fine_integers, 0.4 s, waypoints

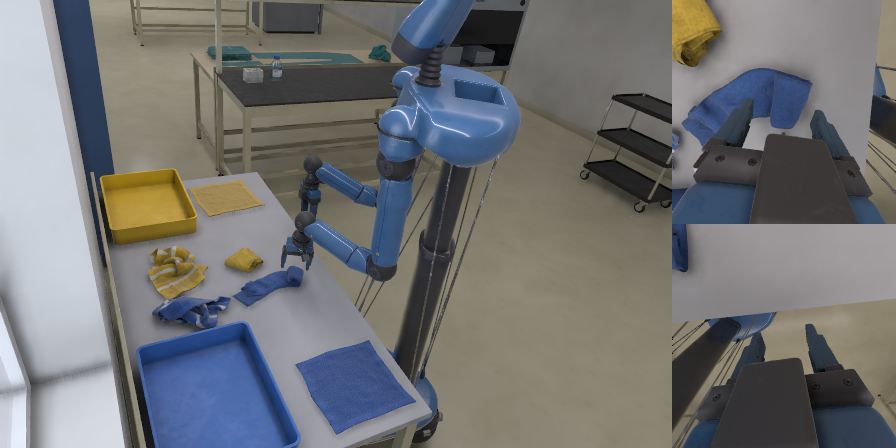R 395 -204 973, 0 0 -100, 66 -75 0, 59. L 379 57 900, 14 -14 -98, -96 -27 -9, 83. Base. Camera 77 1511 2045, 10 -84 -54, -98 -18 11
39461,-20400,97313,-29392,-11077,21,5950,37888,5689,89977,24608,-18757,3069,8317,0,0,0

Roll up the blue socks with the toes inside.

39478,-20371,97309,-29393,-11078,24,5950,37356,5650,84373,24671,-18832,3187,8317,-2,-6,1
